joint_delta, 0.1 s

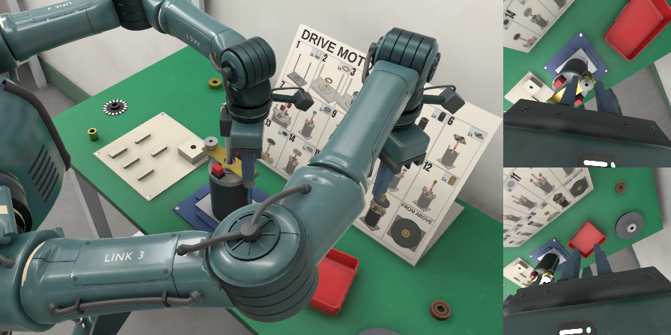R joints 109 34 -98 68 -76 99 -147, 559 -240 1046, -1 0 -100, 2 -100 0, 26. L joints 96 1 -87 80 -85 94 48, 438 -72 972, 0 0 -100, -51 -86 0, 32. Torso joints 346. Base. Camera 186 -603 1587, 30 62 -73, 90 -43 0

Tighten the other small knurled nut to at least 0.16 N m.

L499500501499499501790500 B500500500
